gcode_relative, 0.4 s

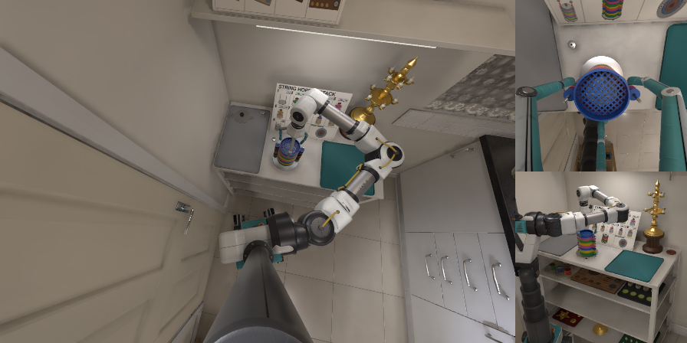R 456 -262 175, -1 0 -100, -79 -61 0, 118, tips 0 -65 199, 57 32 199, -57 33 200. Base. Camera 50 -18 1014, 33 -5 -94, -17 -99 0

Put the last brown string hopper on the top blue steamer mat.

G91 G1 X-1.8 Y-7.6 Z45.3 A0.0 B0.0 C0.0 S117.4
